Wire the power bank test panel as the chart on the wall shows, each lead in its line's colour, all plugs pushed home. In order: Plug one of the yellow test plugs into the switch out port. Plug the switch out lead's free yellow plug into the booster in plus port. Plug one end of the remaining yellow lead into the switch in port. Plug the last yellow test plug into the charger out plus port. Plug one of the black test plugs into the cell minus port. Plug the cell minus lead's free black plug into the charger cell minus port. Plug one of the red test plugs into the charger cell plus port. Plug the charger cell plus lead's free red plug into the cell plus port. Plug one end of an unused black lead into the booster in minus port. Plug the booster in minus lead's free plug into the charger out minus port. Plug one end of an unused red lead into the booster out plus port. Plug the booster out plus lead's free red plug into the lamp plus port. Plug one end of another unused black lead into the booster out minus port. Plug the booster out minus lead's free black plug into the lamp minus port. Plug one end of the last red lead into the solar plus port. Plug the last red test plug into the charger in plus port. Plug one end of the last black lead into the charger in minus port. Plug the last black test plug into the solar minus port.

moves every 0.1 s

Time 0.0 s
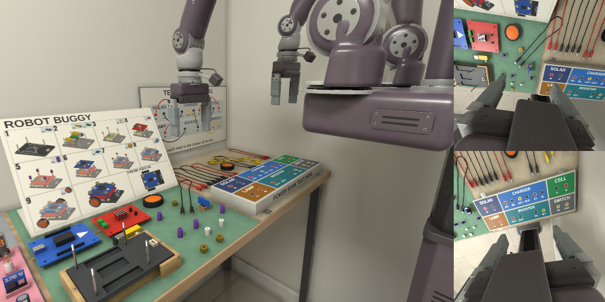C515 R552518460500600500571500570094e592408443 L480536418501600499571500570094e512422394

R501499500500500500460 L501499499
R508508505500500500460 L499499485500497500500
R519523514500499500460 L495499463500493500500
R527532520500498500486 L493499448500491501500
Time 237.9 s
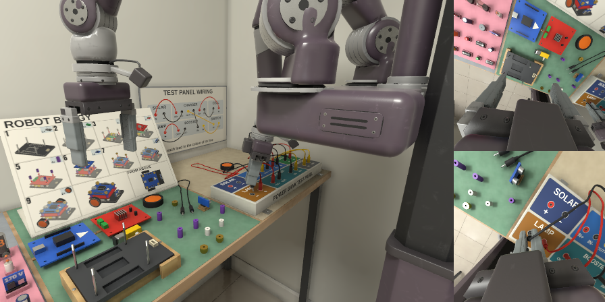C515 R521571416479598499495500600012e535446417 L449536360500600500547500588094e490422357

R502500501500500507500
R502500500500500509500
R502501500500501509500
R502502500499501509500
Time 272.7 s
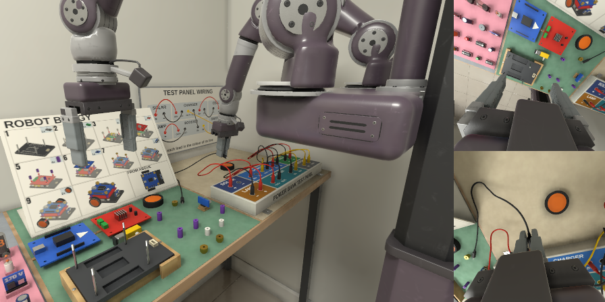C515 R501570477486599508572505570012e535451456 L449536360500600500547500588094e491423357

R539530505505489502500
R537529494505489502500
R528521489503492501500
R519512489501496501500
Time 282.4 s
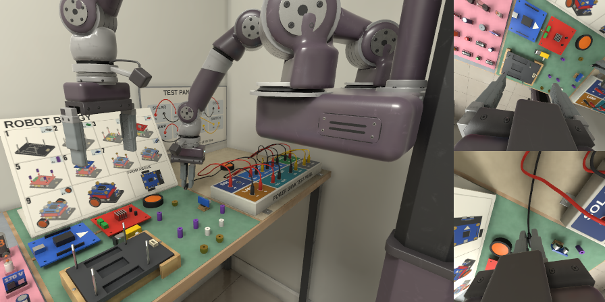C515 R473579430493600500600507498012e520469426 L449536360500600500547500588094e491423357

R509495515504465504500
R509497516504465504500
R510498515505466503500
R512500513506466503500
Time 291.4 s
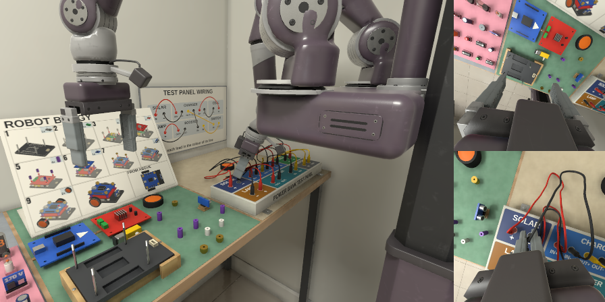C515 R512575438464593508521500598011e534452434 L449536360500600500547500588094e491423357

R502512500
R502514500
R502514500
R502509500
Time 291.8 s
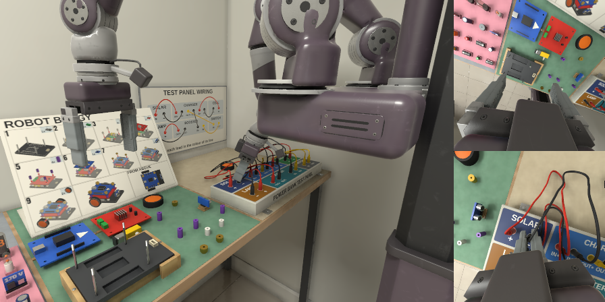C515 R512577438463593508522500598011e533455434 L450536360500600500547500588094e491422357

R502506500
R502503500
hold
hold
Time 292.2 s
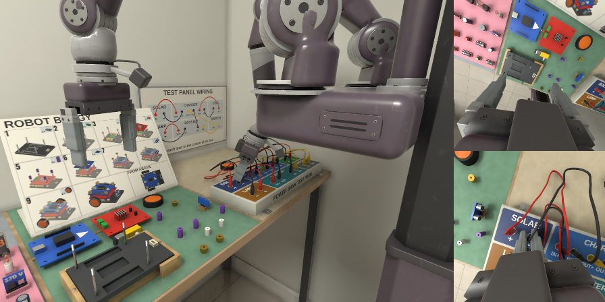C515 R512577438463593508522500598011e533455434 L449536360500600500547500588094e491423357

hold
hold
R501500500
R501499500
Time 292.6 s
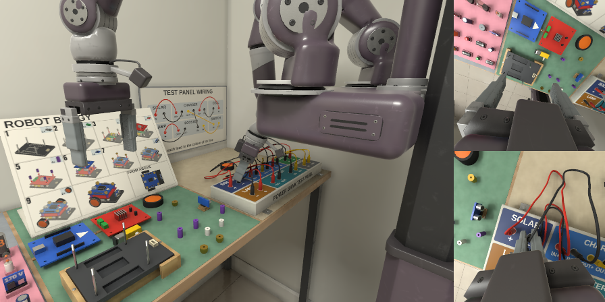C515 R512577438464593508521500598011e533455434 L449536360500600500547500588094e491423357

R501498500
hold
hold
R501498500500500500510
R501498500500500500508
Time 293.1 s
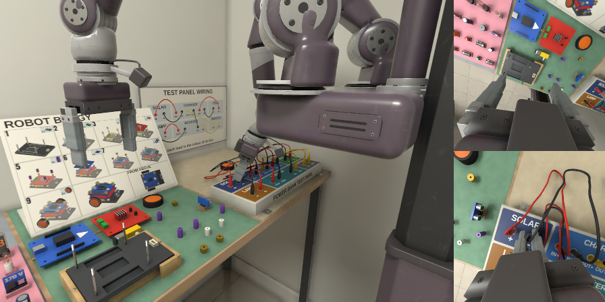C515 R512577438464593508521500598021e533454434 L449536360500600500547500588094e491422357

hold
hold
R502494500
R502484500
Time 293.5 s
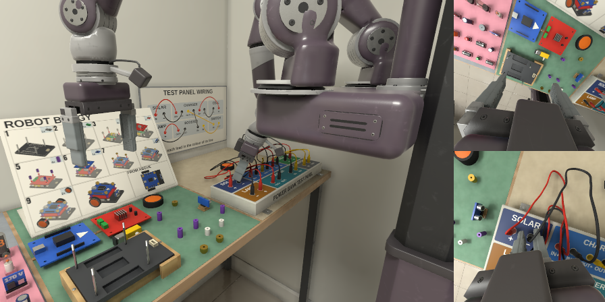C515 R512576438464593508521500598019e533453434 L449536360500600500547500588094e491423357

R501472500500500500521
R501461500
R506457502500501499500
R513458504499503496500
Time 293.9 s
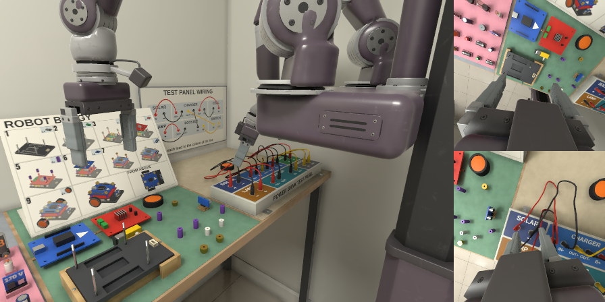C515 R513561438465593508522500598040e540439433 L449536360500600500547500588094e491422357

R524465508498505492500
R536475512497508488500
R544482514496510486500
R547485515495510486500
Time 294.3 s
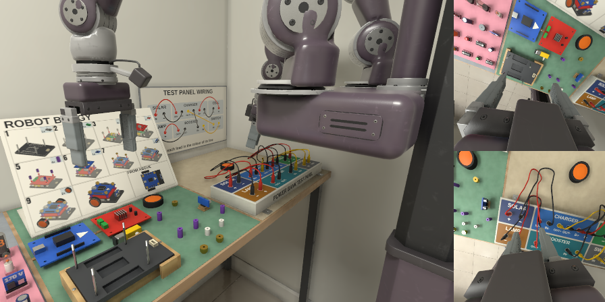C515 R526549443480598507532500595040e550425435 L449536360500600500547500588094e491423357

R544488514495510486500
R537491511495509486500
R525493507495507489500
R513496504497504494500
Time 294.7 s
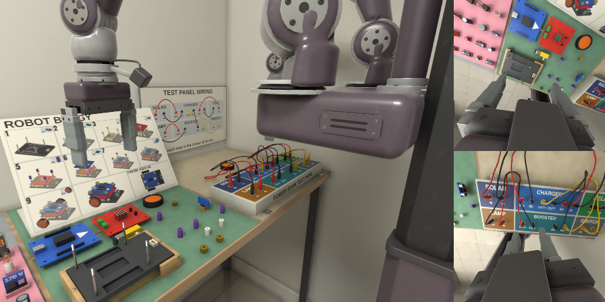C515 R541545447498600501544500590040e556420440 L449536360500600500547500588094e491423357

hold
R502500500
hold
hold
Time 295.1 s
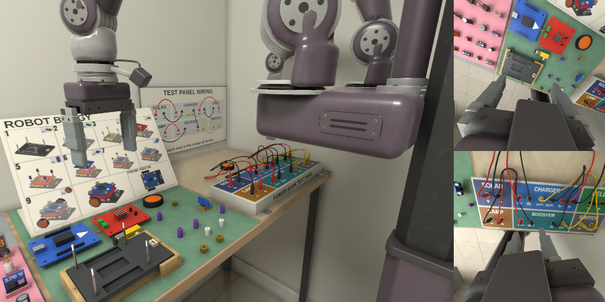C515 R542545447500600500545500589040e556420440 L449536360500600500547500588094e491423357

hold
hold
hold
hold
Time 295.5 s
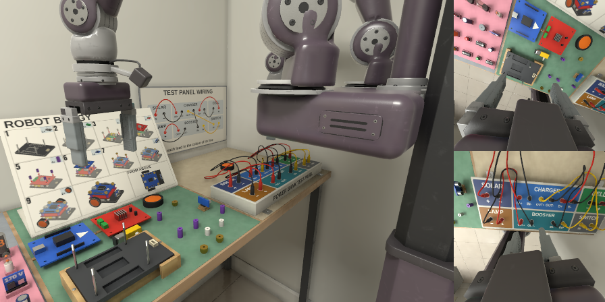C515 R542545447500600500545500589040e556420440 L449536360500600500547500588094e491423357

hold
hold
hold
hold
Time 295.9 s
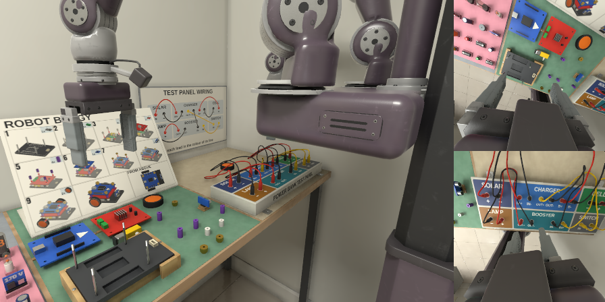C515 R542545447500600500545500589040e556420440 L449536360500600500547500588094e491423357

done
